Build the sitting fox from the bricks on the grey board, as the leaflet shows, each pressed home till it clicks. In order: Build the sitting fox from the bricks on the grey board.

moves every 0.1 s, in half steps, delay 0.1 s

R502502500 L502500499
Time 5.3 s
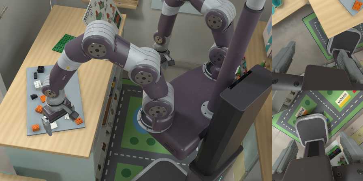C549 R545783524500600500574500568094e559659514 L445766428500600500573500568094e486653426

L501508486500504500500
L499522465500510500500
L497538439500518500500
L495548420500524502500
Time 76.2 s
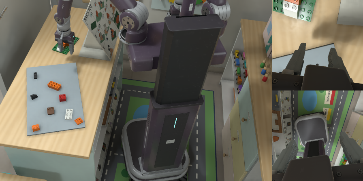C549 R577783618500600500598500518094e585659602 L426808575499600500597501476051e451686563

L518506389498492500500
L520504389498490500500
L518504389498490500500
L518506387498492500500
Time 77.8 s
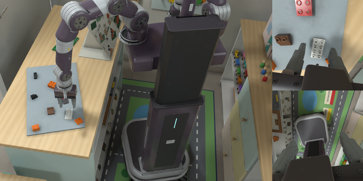C549 R577782618500600501598500518094e585659602 L440812486500600501600500501051e458690498

L501518488
L501506496
hold
hold
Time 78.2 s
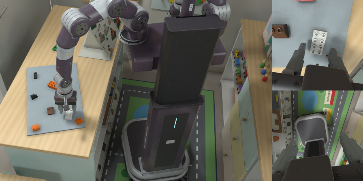C549 R577783618500600501598500518094e585659602 L441815483500600500600500502051e458692497

L502502500498500500496
L502506500
L502510500
L500512500
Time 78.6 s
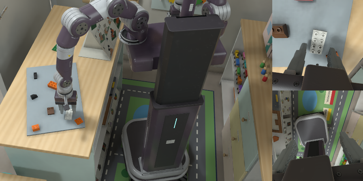C549 R577783618500600501598500518094e585659602 L441816483500600500600500502047e457693497

L500512500
L502512500
L502514500
L502514500
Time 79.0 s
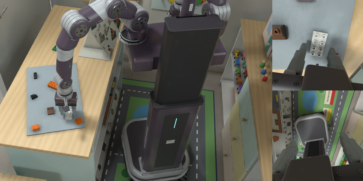C549 R577783618500600501598500518094e585659602 L441818483500600500600500502047e457695496

L502512500
L502512500
L502512500
L500512500500502502500
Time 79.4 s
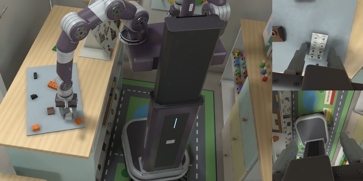C549 R577783618500600501598500518094e585659602 L441821483500600500600500502047e456697496

L500508500
hold
hold
L501502502500500500460
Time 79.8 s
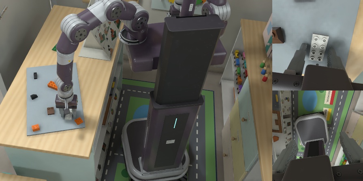C549 R577783618500600501598500518094e585659602 L441822483500600499600500501047e456698496

L501502502500500500460
L502502500500500500490
L502502500500500500490
L502502500500500500490
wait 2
L501472502
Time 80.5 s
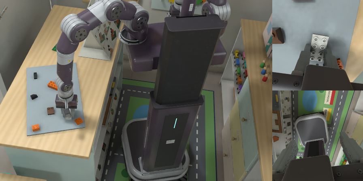C549 R577783618500600501598500518094e585659602 L441822483500600499600500501031e456698496

L502446509
L497436538500502500500
L490444572500506498500
L486464596502508499500
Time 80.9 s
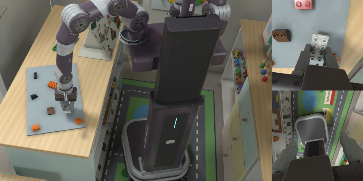C549 R578783618500600501598500518094e585659602 L439809493500600499600500498031e456686503

L485486608502510499500
L486498612502510500500
L486498614502508500500
L486498614502508500500
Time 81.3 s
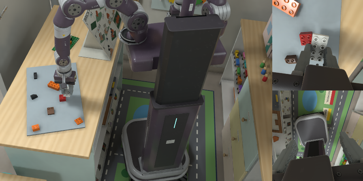C549 R577783618500600501598500518094e585659602 L436808514500600499600500493031e451683520

L486498612502508500500
L486498612502508500500
L486498614502508500500
L486498614502510500500
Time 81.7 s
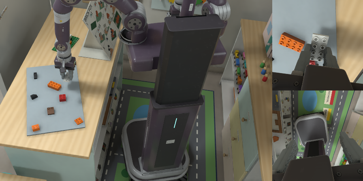C549 R577783618500600501598500518094e585659602 L433807538500600499599499487031e449683539

L486496614502510500500
L486496614502508500500
L486498612502508500500
L486498612502508500500
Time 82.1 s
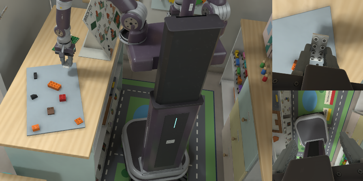C549 R577783618500600501598500518094e585659602 L429807561500600499598499480031e450683557

L486496612502508500500
L486496614502508500500
L486498612504508501500
L486498612504510501500
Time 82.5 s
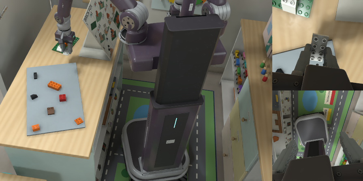C549 R577783618500600500598500518094e585659602 L425806585500600499597500474031e453686572

L486496612502510500500
L486496612502508500500
L486496612502508500500
L488500606502508500500
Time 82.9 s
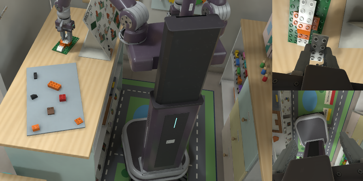C549 R577783618500600500598500518094e585659602 L422805609500600499595499468031e456693584

L489506592502506500500
L493516562504504501500
L498522534504504501500
L499514512502502500500
